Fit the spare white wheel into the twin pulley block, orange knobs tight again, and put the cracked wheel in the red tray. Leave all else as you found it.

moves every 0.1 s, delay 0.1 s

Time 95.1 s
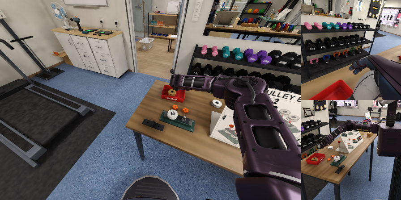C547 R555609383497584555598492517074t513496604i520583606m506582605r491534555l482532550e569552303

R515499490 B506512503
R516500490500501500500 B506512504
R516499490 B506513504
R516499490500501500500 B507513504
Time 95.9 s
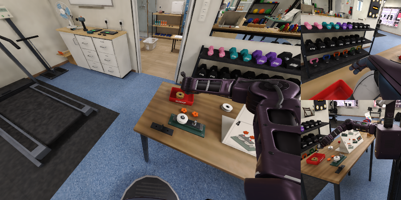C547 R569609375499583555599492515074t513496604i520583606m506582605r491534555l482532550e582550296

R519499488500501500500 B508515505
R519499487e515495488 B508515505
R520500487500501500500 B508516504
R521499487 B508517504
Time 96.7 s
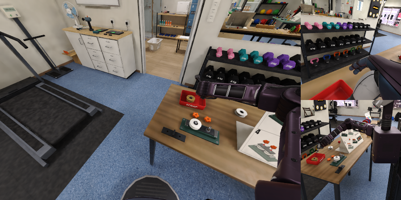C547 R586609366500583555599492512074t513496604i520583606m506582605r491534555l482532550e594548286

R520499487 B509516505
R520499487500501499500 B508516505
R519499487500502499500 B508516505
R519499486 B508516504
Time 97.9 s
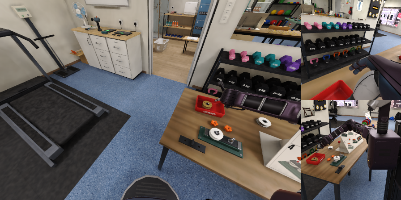C547 R609609351502584555599492508074t513496604i520583606m506582605r491534555l482532550e608549267

R514499490500501500500e505497489 B506511503
R513499490e505498489 B505511503
R511498491 B505510503
R511500491 B505510503
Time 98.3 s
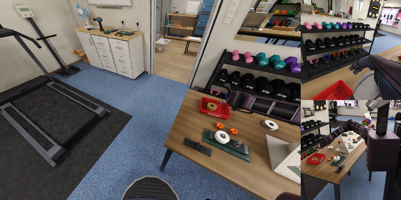C547 R615609348503584555599492507074t513496604i520583606m506582605r491534555l482532550e610549262

R510499492500501500500 B505509502
R509499493 B504508502
R508499493 B503507502
R507499494 B503506502
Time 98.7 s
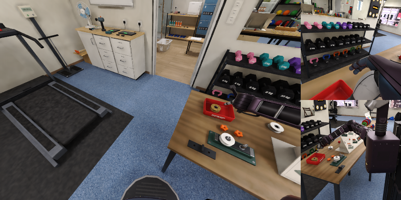C547 R619609345503584555599492507074t513496604i520583606m506582605r491534555l482532550e612550259

R506499495 B503505502
R505500496 B503504501
R504500497 B502504501
R503500497 B501503501
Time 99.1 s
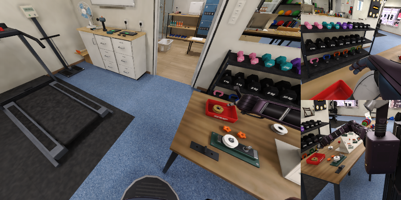C547 R622609343503584555599492507074t513496604i520583606m506582605r491534555l482532550e612550256

R501499497 B501502501
hold
R500499499500501500500
hold
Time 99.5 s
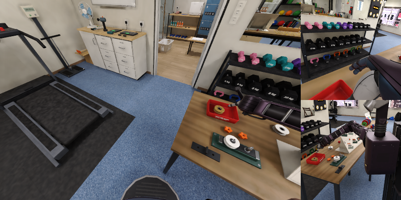C547 R623609342503584555599492507074t513496604i520583606m506582605r491534555l482532550e613551256

hold
hold
R505500496500503500500
R513502492500507500500e502506496
R523504487499511500500
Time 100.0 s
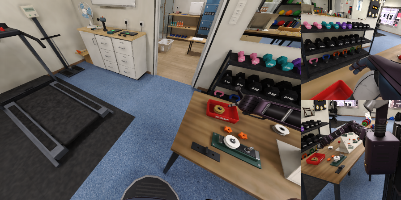C547 R624609341505584555600492503074t513496604i520583606m506582605r491534555l482532550e613551255

R530506483499515500500
R535507481499517500500
R537507480499519500500
R538506480499519500500
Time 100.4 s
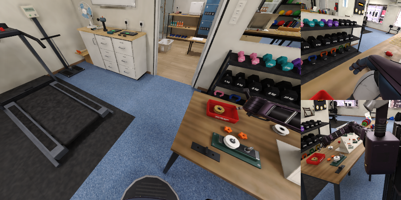C547 R637612335515584551598493483074t513496604i520583606m506582605r491534555l482532550e614553254

R539506479499519500500
R538507480499519500500
R539507479498519500500
R538507480498519500500
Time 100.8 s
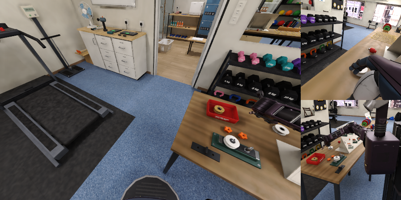C547 R653615327527585544590493458074t513496604i520583606m506582605r491534555l482532550e613555256

R538506480499519500500
R536506481499518500500
R533505483499516500500
R526504487499513500500
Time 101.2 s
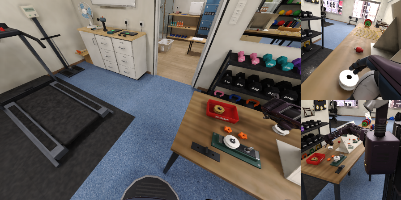C547 R669618319537586535577493436074t513496604i520583606m506582605r491534555l482532550e611557261

R517502491500509500500
R507500495500505500500
R502499497
hold
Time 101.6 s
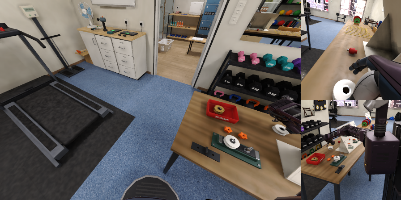C547 R676619315540587530569493428074t513496604i520583606m506582605r491534555l482532550e609559265

hold
hold
R498505497
R498511495t500503500i500496500m500497500
R500515496t500505501i499498500m500498500l500501500
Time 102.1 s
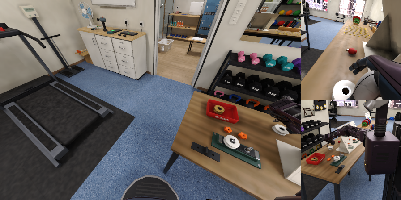C547 R676621315540587530569493428074t513496604i520583606m506582605r491534555l482532550e609560265

R501516498t500503500i500497500m500497500
R501514500t500505500i500499500m500498500
R500512501t500499500m500499500
R500506500t500504500i500498500m500497500
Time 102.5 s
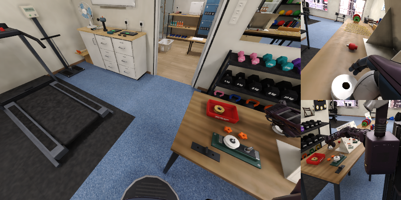C547 R677627314540587530569493428065t513502605i520579606m505579605r491534555l482533550e607564267

R499502500t500498500i500500499m499500500
Rm500501500
Rt500504500i500496500m500494500
Rt500510500i500487501m500488500
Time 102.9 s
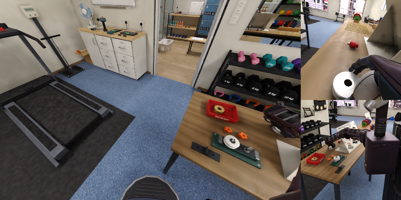C547 R677628315540587530569493428064t513501605i520578605m505578605r491534555l482533550e607565268

Ri500486501
Rt500509500i500489500m500489500
Rt500497500i500504500m500495500
Rt500500499i499501500m500499500
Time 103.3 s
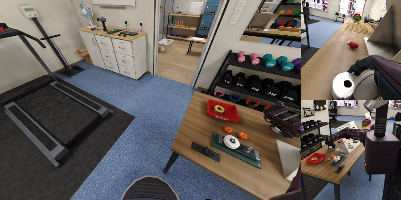C547 R677628315540587530569493428051t513505605i520571606m505566606r491534555l482533550e607565268

R499499499t500507500i499498500m500498499r500500499l501500499
Rt501515499i499493499m500495498r500500497l501500498
Rt501516499m500494498
Rt501515498i500493499m500492498l501500498
Rt501515498i500492499m500491498r500500498l500500498
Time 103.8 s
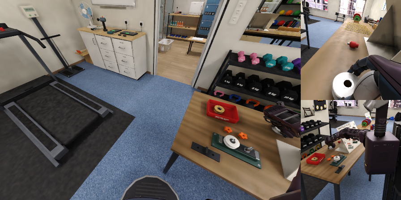C547 R677628315540587530569493428047t513509605i520570605m505567605r491534553l482533548e607565268

Rr500500498
Rr500500498l500500498
hold
Rr500500498l500501498
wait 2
Rr500501498l500501498
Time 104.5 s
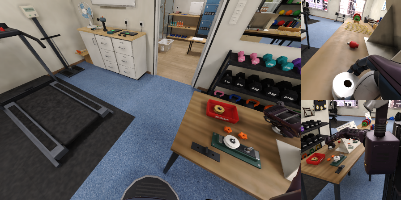C547 R677628315540587530569493428047t513508604i520570605m506566605r492534549l482534544e607565268

R498498500
hold
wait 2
R498490499r500501499
R496482500500498500500
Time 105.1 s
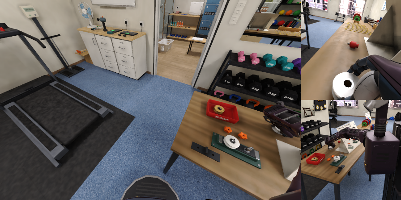C547 R677628315540587530569493428047t513508604i520570605m506566605r492535547l482535543e607564267

R486480503500493500500e510480483
R475482507500487500500
R467484510500483499500
R464484511501481499500
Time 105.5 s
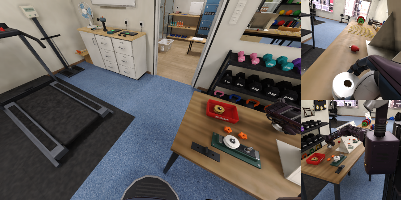C547 R670621317536587534577493437047t513508604i520570605m506566605r492536547l482535543e612556259

R462485513501480500500
R462486513501480501500
R462486513500479500500
R463485513501480500500
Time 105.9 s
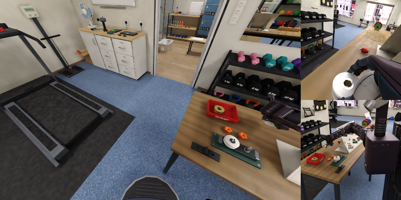C547 R655615322526586544591493460047t513508604i520570605m506566605r492536547l482535543e615554249

R462485514501480500500
R463485514501480500500
R464486513501480500500
R465486513501481500500
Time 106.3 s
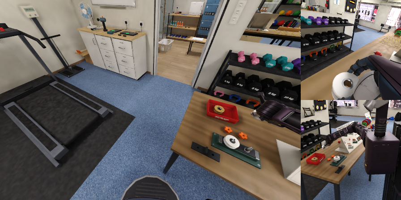C547 R640609328513586550599492487047t513508604i520570605m506566605r492536547l482535543e616554244

R472489510500484500500
R479492507500489500500
R489496503500494501500
R496498501
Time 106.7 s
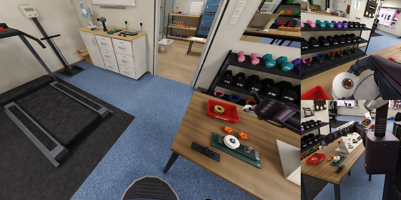C547 R630606332504585552599492506047t513508604i520570605m506566605r492536547l482535543e616554243

R499499500
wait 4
R499500500
hold
hold
R499499500
hold
hold
hold
